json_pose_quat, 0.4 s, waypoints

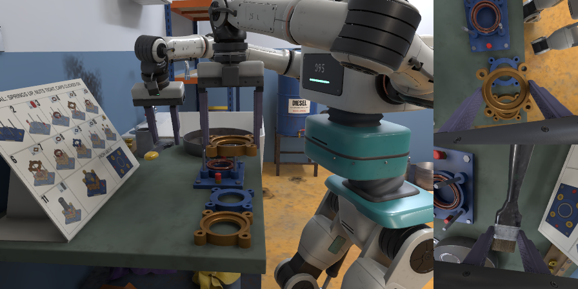R 539 -125 94, -10 -30 -95, 96 -28 -2, 50. L 417 136 144, 0 0 -100, -97 25 0, 94. Base. Camera 584 796 331, -19 -94 -27, -98 21 -2
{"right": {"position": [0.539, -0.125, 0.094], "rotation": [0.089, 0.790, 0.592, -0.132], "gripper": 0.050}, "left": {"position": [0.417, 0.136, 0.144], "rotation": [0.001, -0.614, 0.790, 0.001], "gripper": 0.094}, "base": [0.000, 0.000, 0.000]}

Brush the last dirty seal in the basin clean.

{"right": {"position": [0.500, -0.199, 0.128], "rotation": [-0.032, 0.783, 0.621, -0.009], "gripper": 0.040}, "left": {"position": [0.417, 0.136, 0.146], "gripper": 0.084}}
